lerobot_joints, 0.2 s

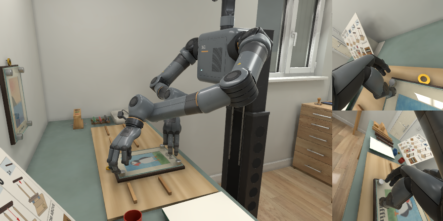R joints 41 25 -81 110 19 -57 40, 386 151 72, 2 2 -100, 52 86 3, 46, tips 17 17 124, 27 80 125, 6 78 125, -13 40 67. L joints 47 45 -74 94 23 -84 111, 608 191 63, 2 2 -100, -74 -68 -3, 45, tips 17 -16 124, 26 -78 125, 6 -79 125, -13 -40 67. Torso joints 729. Base. Camera 735 886 425, -38 -89 -23, -92 39 0
{"right_j1.pos": 40.7, "right_j2.pos": 24.7, "right_j3.pos": -80.8, "right_j4.pos": 110.0, "right_j5.pos": 18.7, "right_j6.pos": -56.6, "right_j7.pos": 40.3, "right_grip.pos": 48, "right_thumb_x.pos": 17.3, "right_thumb_y.pos": 16.8, "right_thumb_z.pos": 123.7, "right_index_x.pos": 26.6, "right_index_y.pos": 80.1, "right_index_z.pos": 124.9, "right_middle_x.pos": 5.6, "right_middle_y.pos": 78.5, "right_middle_z.pos": 124.7, "right_ring_x.pos": -13.1, "right_ring_y.pos": 40.2, "right_ring_z.pos": 66.7, "left_j1.pos": 46.7, "left_j2.pos": 44.9, "left_j3.pos": -73.7, "left_j4.pos": 94.1, "left_j5.pos": 22.8, "left_j6.pos": -83.7, "left_j7.pos": 111.2, "left_grip.pos": 47, "left_thumb_x.pos": 17.3, "left_thumb_y.pos": -16.2, "left_thumb_z.pos": 123.7, "left_index_x.pos": 26.4, "left_index_y.pos": -77.8, "left_index_z.pos": 124.8, "left_middle_x.pos": 5.6, "left_middle_y.pos": -78.5, "left_middle_z.pos": 124.6, "left_ring_x.pos": -13.1, "left_ring_y.pos": -40.4, "left_ring_z.pos": 66.8, "t1.pos": 728.7, "forward.pos": 0.0, "left.pos": 0.0, "turn_left.pos": 0.0}

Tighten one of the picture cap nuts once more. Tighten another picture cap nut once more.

{"right_j1.pos": 45.8, "right_j2.pos": 21.7, "right_j3.pos": -82.5, "right_j4.pos": 104.5, "right_j5.pos": 28.2, "right_j6.pos": -49.9, "right_j7.pos": 30.9, "right_grip.pos": 42, "right_thumb_x.pos": 17.3, "right_thumb_y.pos": 18.3, "right_thumb_z.pos": 123.7, "right_index_x.pos": 26.6, "right_index_y.pos": 75.1, "right_index_z.pos": 124.9, "right_middle_x.pos": 5.6, "right_middle_y.pos": 73.5, "right_middle_z.pos": 124.7, "right_ring_x.pos": -13.5, "right_ring_y.pos": 40.3, "right_ring_z.pos": 66.4, "left_j1.pos": 47.0, "left_j2.pos": 41.8, "left_j3.pos": -72.9, "left_j4.pos": 91.2, "left_j5.pos": 23.7, "left_j6.pos": -88.6, "left_j7.pos": 115.6, "left_grip.pos": 42, "left_thumb_x.pos": 17.2, "left_thumb_y.pos": -17.8, "left_thumb_z.pos": 123.8, "left_index_x.pos": 26.4, "left_index_y.pos": -72.8, "left_index_z.pos": 124.8, "left_middle_x.pos": 5.6, "left_middle_y.pos": -73.5, "left_middle_z.pos": 124.6, "left_ring_x.pos": -13.4, "left_ring_y.pos": -40.2, "left_ring_z.pos": 66.2, "t1.pos": 729.0, "forward.pos": 0.0, "left.pos": 0.0, "turn_left.pos": 0.0}
